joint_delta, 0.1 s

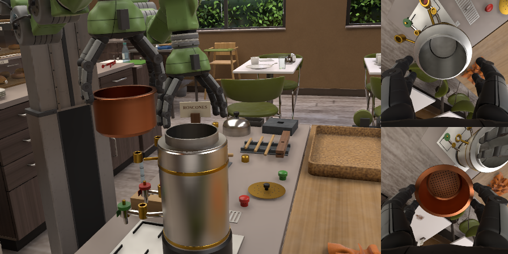R joints 9 60 36 19 117 152 38, 681 -290 1199, 0 0 -100, 34 94 0, 109, tips 18 -63 147, 18 62 147, -18 62 147, -18 -64 147. L joints -27 59 12 40 131 131 49, 654 -94 1100, 9 -3 -100, 34 94 0, 122, tips 19 69 147, 18 -69 147, -18 -69 147, -18 69 147. Torso joints 806. Base. Camera 1246 -682 1331, -68 67 -29, 71 70 -5

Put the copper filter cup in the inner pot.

R470453548508479523510485t500507501i500486502m501487502r501516503 L526479533515467542495481t500490499i500511499m500510499r500489499 B500500500
